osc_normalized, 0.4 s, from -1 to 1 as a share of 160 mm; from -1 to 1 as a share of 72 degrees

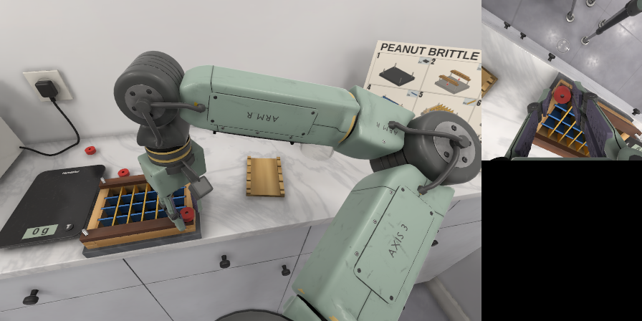R 473 153 85, 0 0 -100, -78 62 1, 35. Base. Head 9 43. Camera 238 12 449, 73 11 -68, 15 -99 0

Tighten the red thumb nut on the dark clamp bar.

[-0.003, -0.001, -0.001, 0.000, 0.001, 0.076, 1.00, 0.000, 0.000, 0.000, 0.000, 0.000]
